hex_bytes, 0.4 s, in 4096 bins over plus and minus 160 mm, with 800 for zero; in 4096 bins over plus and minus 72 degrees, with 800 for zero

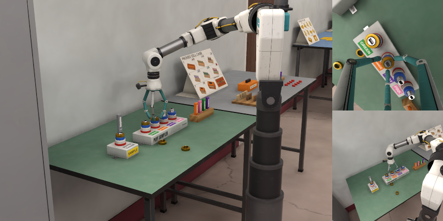R -70 697 2197, 0 100 0, 11 0 99, 46, tips 0 -29 200, 25 14 200, -26 15 199. Base. Camera 795, 0 29 96, 100 2 0

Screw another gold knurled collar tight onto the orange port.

801801807801800814DF78008428007C17DA80084E7D2800800800800
